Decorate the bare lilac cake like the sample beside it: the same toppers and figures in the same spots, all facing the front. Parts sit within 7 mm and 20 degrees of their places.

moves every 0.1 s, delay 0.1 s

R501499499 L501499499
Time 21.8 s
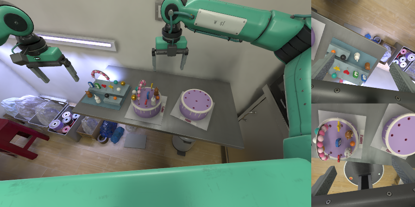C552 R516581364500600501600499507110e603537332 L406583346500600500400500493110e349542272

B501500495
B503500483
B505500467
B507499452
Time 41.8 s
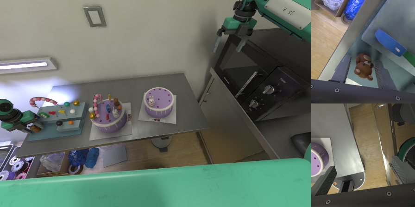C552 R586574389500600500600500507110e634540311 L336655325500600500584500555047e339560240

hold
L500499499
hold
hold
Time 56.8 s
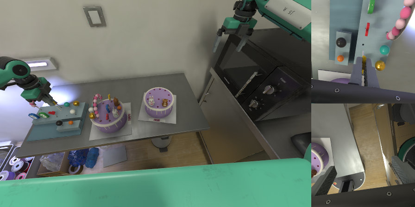C552 R586573389500600500600500507110e634540311 L371618345500600500487500599005e342555255

L504445500
L508446500500499500500
L518451501
L530458502500500500500e507485521
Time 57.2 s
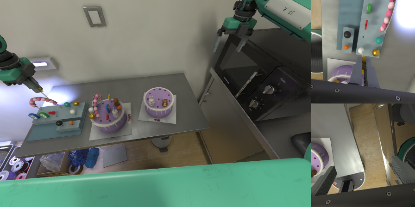C552 R586574389500600500600500507110e634540311 L372593345500600500486500599005e342551257

L542469504500501500500e509484525
L550481505500501500500
L554492504500501500500
L555498504500502500500
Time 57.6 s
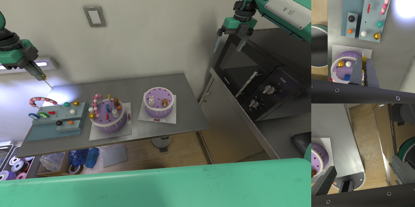C552 R586573389500600500600500507110e634540311 L389579347500600500487500599005e345545266

L555501505500503499500
L555502505500503499500e518492534
L554502504500503500500e521491535
L554502504500503500500e524492536
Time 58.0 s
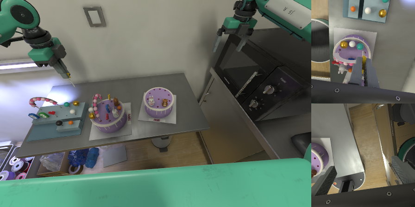C552 R586574389500600500600500507110e634540311 L414580349500600500491500600005e352542280

L555502505500504499500e526494536
L555502505501504499500e529495536
L554502504501504500500e532496536
L554502504500504500500e534497535
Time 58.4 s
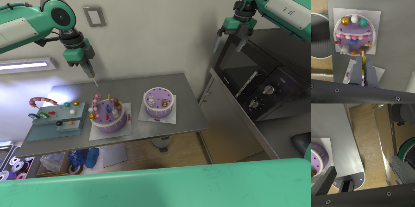C552 R586574389500600500600500507110e633540311 L438581351500600500496500600005e363539296

L554502505500504499500e538495534
L554502505500504499500
L553502504501504500500
L553502504501504500500
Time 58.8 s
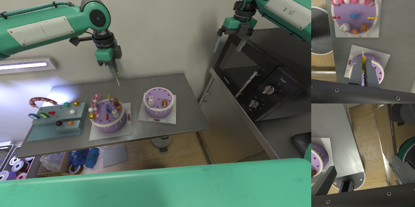C552 R586574389500600500600500507110e633540311 L463582354500600499503501600005e380537311

L553502505501503499500e545497525
L553502505500503499500e548497523
L553502504500503500500e550499521
L553504504501502500500e550502518
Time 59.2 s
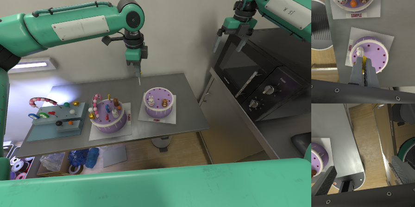C552 R586574389500600500600500507110e633540311 L487584356500600500508500600005e400535322

L552509504501502499500e549504515
L549515504
L543525504
L535536503
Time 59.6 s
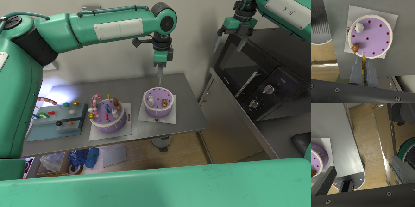C552 R586574389500600500600500507110e633540311 L510588358500600500511500599005e421537329

L523544502501500500500e525525506
L511547500e514524504
L503538499e505520502
L499526499
